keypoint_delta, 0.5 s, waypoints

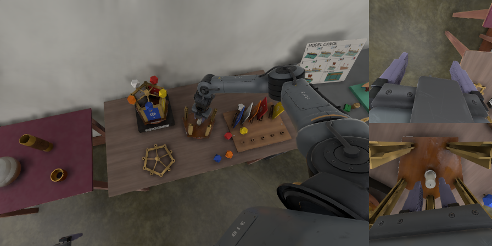R 90 851 404, 0 100 0, 87 0 -49, 36. L -414 761 -203, 0 100 0, -15 0 99, 94. Base. Camera 956, 0 92 40, 100 0 0

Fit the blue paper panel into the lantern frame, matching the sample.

R519394501506499495491499504 L500500500 B500500500
